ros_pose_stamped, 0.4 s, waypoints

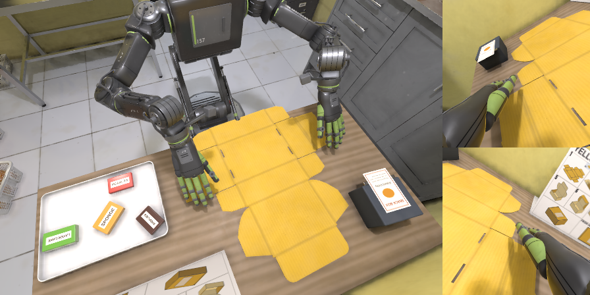R 607 -216 858, -7 15 -99, 100 -5 -8, 28, tips 56 104 75, 26 141 101, 4 153 102, -17 145 98, -39 121 87. L 582 206 852, -7 -14 -99, -99 -12 9, 28, tips 56 -104 75, 26 -141 101, 4 -153 102, -17 -145 97, -40 -124 83. Base. Camera 840 -239 1447, -43 17 -89, 35 94 1
right_pose: {position: {x: 0.6067, y: -0.2162, z: 0.8584}, orientation: {x: -0.725, y: -0.683, z: -0.027, w: 0.081}}
right_gripper: {position: 0.0280}
right_thumb: {thumb_x: 0.0556, thumb_y: 0.1037, thumb_z: 0.0746}
right_index: {index_x: 0.0262, index_y: 0.1405, index_z: 0.1007}
right_middle: {middle_x: 0.0041, middle_y: 0.1530, middle_z: 0.1021}
right_ring: {ring_x: -0.0172, ring_y: 0.1447, ring_z: 0.0977}
right_little: {little_x: -0.0392, little_y: 0.1213, little_z: 0.0875}
left_pose: {position: {x: 0.5818, y: 0.2058, z: 0.8524}, orientation: {x: 0.747, y: -0.660, z: 0.021, w: 0.077}}
left_gripper: {position: 0.0281}
left_thumb: {thumb_x: 0.0558, thumb_y: -0.1037, thumb_z: 0.0747}
left_index: {index_x: 0.0262, index_y: -0.1406, index_z: 0.1006}
left_middle: {middle_x: 0.0040, middle_y: -0.1531, middle_z: 0.1021}
left_ring: {ring_x: -0.0174, ring_y: -0.1449, ring_z: 0.0974}
left_little: {little_x: -0.0403, little_y: -0.1245, little_z: 0.0835}
base: {forward: 0.0000, left: 0.0000, turn_left: 0.000}

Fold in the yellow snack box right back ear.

right_pose: {position: {x: 0.6075, y: -0.2127, z: 0.8587}, orientation: {x: -0.726, y: -0.683, z: -0.027, w: 0.078}}
right_gripper: {position: 0.0285}
right_thumb: {thumb_x: 0.0556, thumb_y: 0.1032, thumb_z: 0.0754}
right_index: {index_x: 0.0272, index_y: 0.1434, index_z: 0.0968}
right_middle: {middle_x: 0.0040, middle_y: 0.1530, middle_z: 0.1021}
right_ring: {ring_x: -0.0172, ring_y: 0.1448, ring_z: 0.0976}
right_little: {little_x: -0.0399, little_y: 0.1233, little_z: 0.0845}
left_pose: {position: {x: 0.5819, y: 0.2056, z: 0.8523}, orientation: {x: 0.747, y: -0.660, z: 0.021, w: 0.077}}
left_gripper: {position: 0.0284}
left_thumb: {thumb_x: 0.0553, thumb_y: -0.1032, thumb_z: 0.0748}
left_index: {index_x: 0.0272, index_y: -0.1434, index_z: 0.0968}
left_middle: {middle_x: 0.0040, middle_y: -0.1531, middle_z: 0.1020}
left_ring: {ring_x: -0.0172, ring_y: -0.1451, ring_z: 0.0976}
left_little: {little_x: -0.0402, little_y: -0.1247, little_z: 0.0838}
base: {forward: 0.0000, left: 0.0002, turn_left: 0.000}
